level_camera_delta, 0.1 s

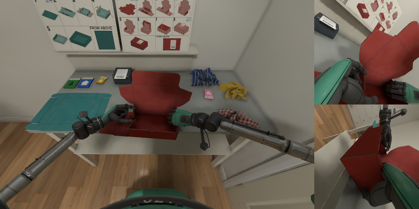R 97 541 364, -8 80 60, -99 -13 3, 7, tips 12 39 123, 21 62 124, 4 60 124, -12 61 121, -27 62 109. L -126 477 357, 98 19 -2, -3 3 -100, 39, tips 17 -10 124, 15 -85 125, 6 -43 74, -10 -40 67, -21 -40 59. Base. Head 0 45. Camera 1363, 0 75 66, 100 0 0

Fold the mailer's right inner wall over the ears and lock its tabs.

R505518500503499499493t504509497i500499500m500497499r500499500l500500500 L501502502500500500502t498502500i499500501m500500499r500500500l499500499 B500500500
